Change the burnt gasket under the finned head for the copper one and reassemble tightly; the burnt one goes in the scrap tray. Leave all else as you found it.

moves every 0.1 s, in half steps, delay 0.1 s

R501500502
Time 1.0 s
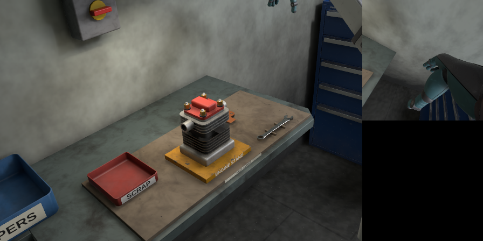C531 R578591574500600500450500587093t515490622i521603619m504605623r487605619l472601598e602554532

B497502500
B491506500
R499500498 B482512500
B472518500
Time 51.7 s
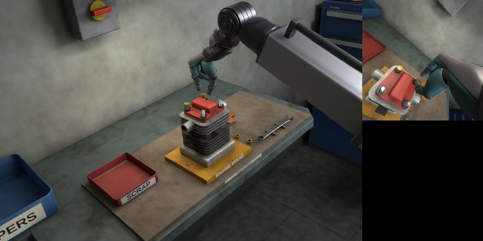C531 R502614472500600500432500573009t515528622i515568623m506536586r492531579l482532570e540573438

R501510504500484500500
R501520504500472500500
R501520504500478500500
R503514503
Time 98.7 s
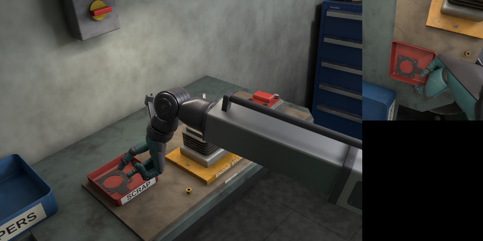C531 R449645430412542480538590523007t515529622i515566623m506536586r491531578l481532570e505603418

R505426506
R504452505
hold
R500498503500500500500
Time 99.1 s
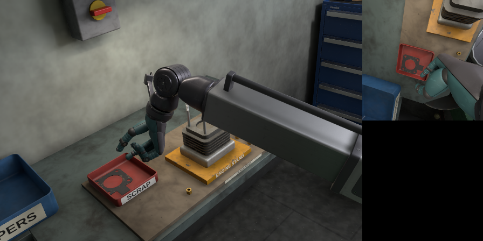C531 R450632431412542480538590523007t515529622i515566623m506536586r491531578l482532570e506592419

hold
Ri500501500
Rt500496501i500506500
Rt499484503i499518500
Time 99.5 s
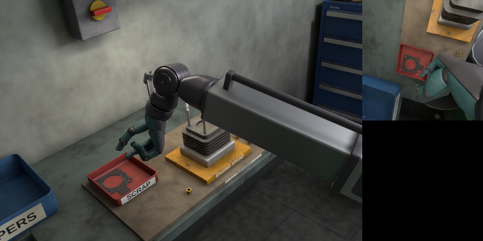C531 R450632431412543480538590523007t515529622i515566623m506536586r491531578l482532570e505592419

Rt500473502i500529498
Rt501470500i501531496
Rt501475498
hold
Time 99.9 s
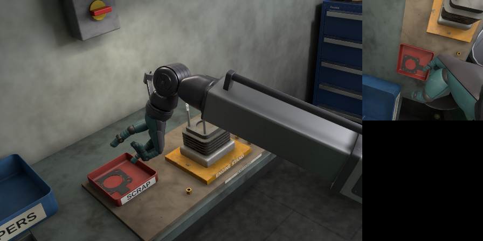C531 R450632431412542480538590523045t515505624i515593621m506536586r491531578l482532570e505592419

Ri500503499
hold
R503496503502498499500t500501499i500498500
R509472511507490496500t500505500i500495502
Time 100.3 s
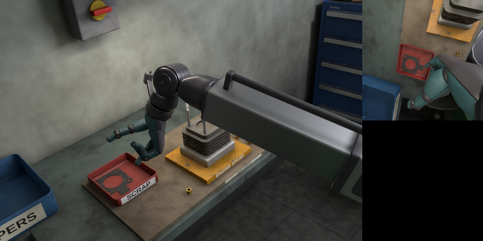C531 R450632431412542480538590523064t515490622i516603619m506536586r491531578l482532570e505592419

R520446523515480495500t500508500i500493502
R537436542520470493500t499510500i499491503
R550438557523464490500t499510499i499492502
R559444568525464489500t500510493i500492497
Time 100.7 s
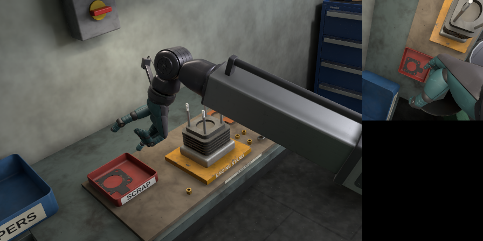C531 R454623436417548473537585537053t515498622i516596621m506536586r491531578l482532570e507583423

R563452573528464489500t500511487i500491491
R567464574528462489500t501509487i501490486
R568470576526462491500t501506493i501492489
R568478576525464489500t500508497i500492499m500499499r500500498l501500499
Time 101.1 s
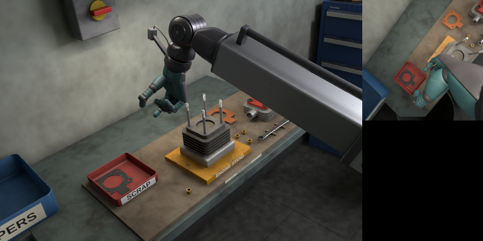C531 R468613450430561462529573562033t515512611i515584614m506536586r491531578l482532570e516572435

R568484576525464489500t500502498i500501499m500500501r500500499l501500500
R570490577528464489500t500501498i500500497m500500501
R570494577528464489500t500507498i501492495m500499498r500499498l501500499
R571502576526462491500t500501499i499501499m500501500r501500500l500500501
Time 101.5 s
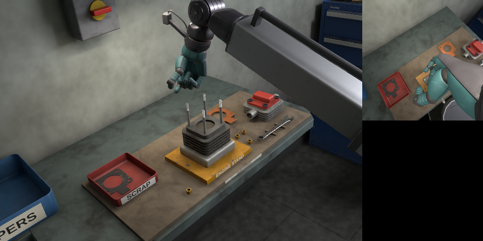C531 R483610467447573458514557581026t516517607i516580609m506536587r491531578l482532570e526568448

R570510574526462491500i500501500m500501500
R568520573528464489500t501499499i500502498m500501501r500500501
R566528573528464489500t500498500i500501497
R565538568528464489500t500499500
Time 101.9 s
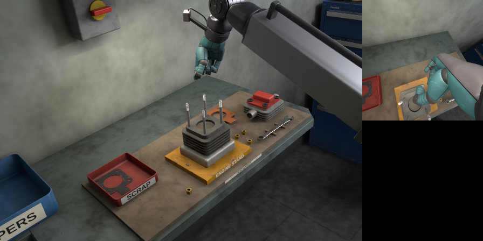C531 R497611481462584460496542591024t516519606i516578608m506537586r492531578l482532570e537569459

R561550564528464489500
R554562556525462489500
R550572552525462489500
R542582543528464489500
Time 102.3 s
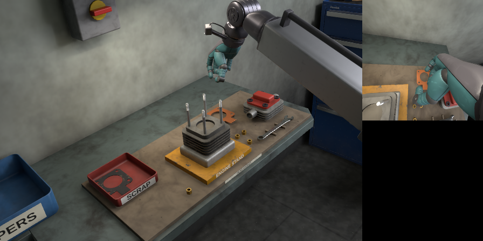C531 R510621496479593470473524593025t516518606i516579605m506537586r491531578l481532571e547578467

R534588534528464489500
R522594523528464489500
R516596515526464491500
R509584508522470492500
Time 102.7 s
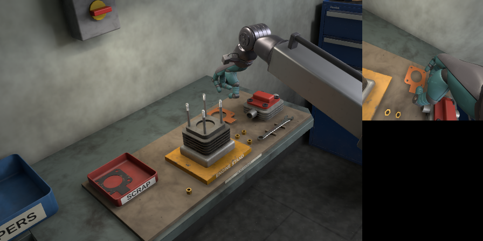C531 R519642505494599487446508584025t516518606i516579605m506537586r491531578l481532571e554596470

R505562503516478494500
R503536500510488496500
R501512502
hold
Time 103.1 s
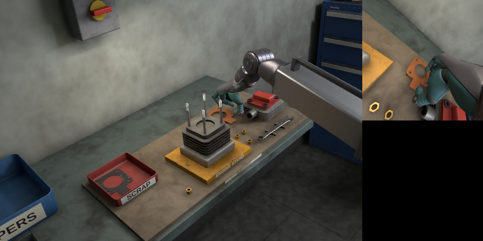C531 R521656507500600500433501574025t516518606i516579605m506537586r491531578l481532571e556609468

R500500500
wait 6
R500500500
hold
hold
hold
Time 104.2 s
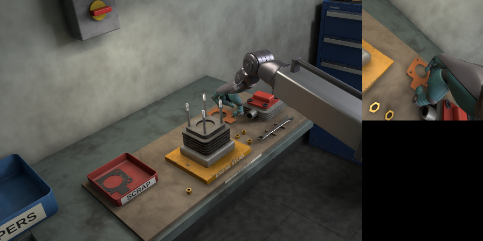C531 R521656506500600500433500574025t516518606i516579605m506537586r491531578l481532571e555609468

R504516499500498500500
R506534498
R506536498
R502528499
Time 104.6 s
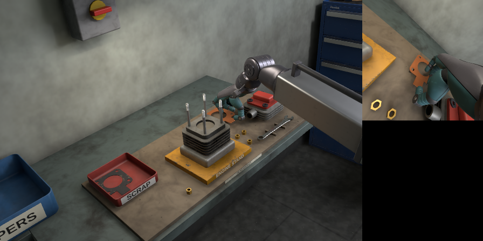C531 R521661506500600500432500573025t516518606i516579605m506537586r491531578l481532571e556613467

R500516500
R501506502
hold
Rt500503499i500497501
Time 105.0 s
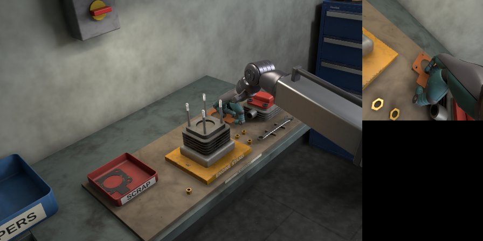C531 R522664506500600500432500573025t516518606i516579605m506537586r491531578l481532571e556616467

Rt501504498i501495500
Rt501504498
Rt501504499i501495500
Rt500505499i500495500
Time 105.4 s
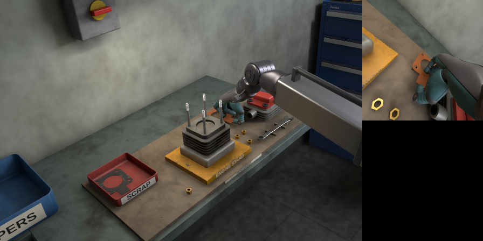C531 R522664506500600500432500573019t517522605i517575605m506537586r491531578l481532571e556616467

Rt500504499i500495500
Rt500499500i500499500
Rt500502499i500497498m500499499r500500498l501500499
Rt500503499i500496498m500498496r500499496l501500497
Rt501504499i501496499l502499496
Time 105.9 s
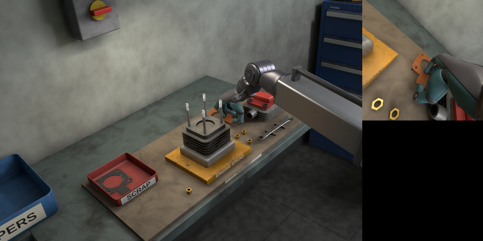C531 R522664506500600500432500573015t517523604i517571605m506536586r491531578l482532570e556616467

R500498500t501505498i501496499m500498496r500499496l502499496
R500492500i501495499m500498496r500499496l501499496
R501484502t500506498i501494498m500499496r500499496l501500497
R501480502t500507498i501492498m500499496r500499496l501500497
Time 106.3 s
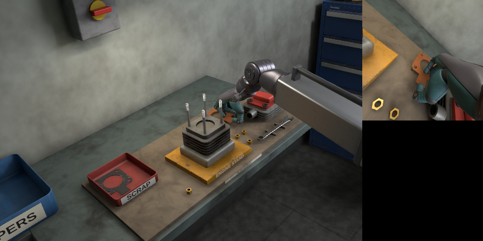C531 R521662506500600500432500573013t518524604i518571605m506533580r492530573l483531565e556615467

R501480502t500507498i501491497m500499496r500499496l501500497
R501480502t500508498m500499496r500499496l501500497
R501484502i501490496m501499496r500499496l501500497
Rt500509497m501499496r500499496l501500497
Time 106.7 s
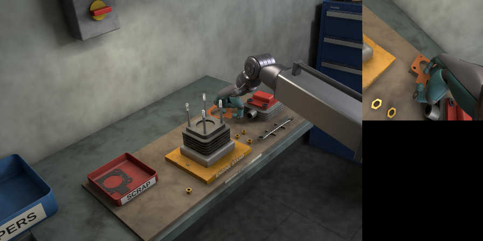C531 R522658506500600500432500573012t518524604i517571605m506532576r492529569l483531561e556612467

R500496500
Rm500500497r500500497l500500498
hold
hold
R501474502500498503500m500501499r500501498
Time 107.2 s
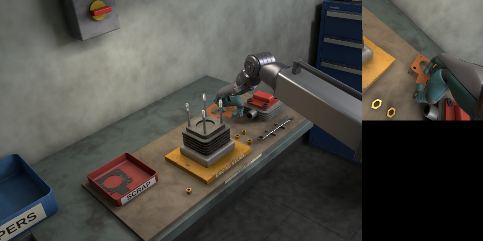C531 R521658506500600500432500573012t518524604i517571605m507532571r492528566l483531557e556611467

R502446499501498504500
R499420490501500507500
R497406481501500510500
R495402467501498510500
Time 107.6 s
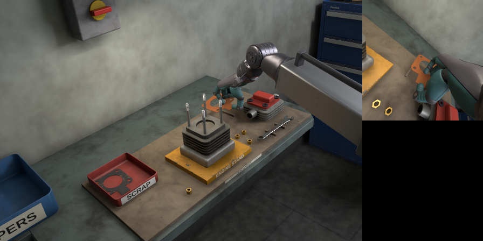C531 R521647505497600500432498573012t518524604i517571605m507533570r492529565l483531557e558602466

R492406454501498510500
R486416438502498511500
R484426427501498513500
R482440418499498511500
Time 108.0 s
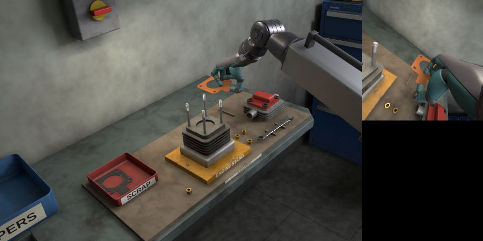C531 R519627495489599502431492572012t518524604i517571605m507533570r492529565l483531557e559587457

R479450412501498510500
R480462406501498510500
R479472402501498510500
R477484403501498510500
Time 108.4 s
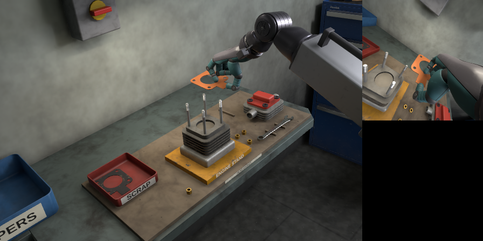C531 R514616475482598502431485571012t518524604i517571605m507533570r492529565l483531557e560580439

R478494408501498510500t499508498i502489495r499500498
R484508432
R492516460
R496514483
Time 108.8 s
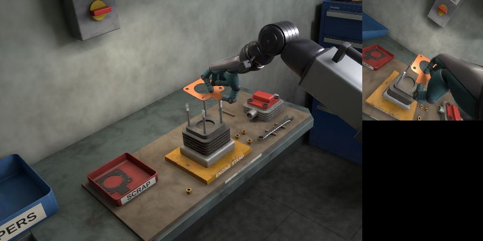C531 R510614456476597503432480570013t517524605i517570605m507533570r492529564l483531557e559582421

R499506496
R501502502498500501500
hold
hold
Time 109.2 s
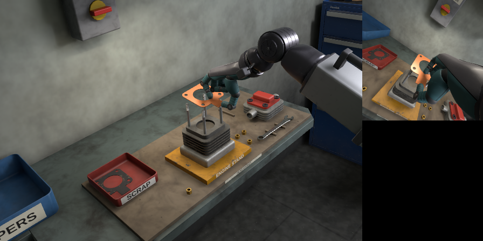C531 R509616454476597503431481570013t517524605i517570605m507533570r492529564l483531557e559584419

hold
hold
hold
R501500504
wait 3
